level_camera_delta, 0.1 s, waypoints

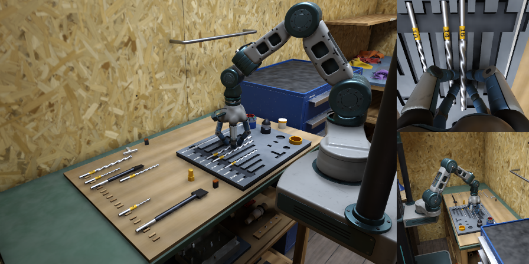R 119 516 1026, 2 100 2, 4 -2 100, 29, tips 0 -24 157, 23 0 157, 0 24 157, -23 0 157. Base. Camera 567, -1 42 91, 100 3 0

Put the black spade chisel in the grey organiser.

R500488499501499499499t500500500i500500500m500500500r500500500 B500500500
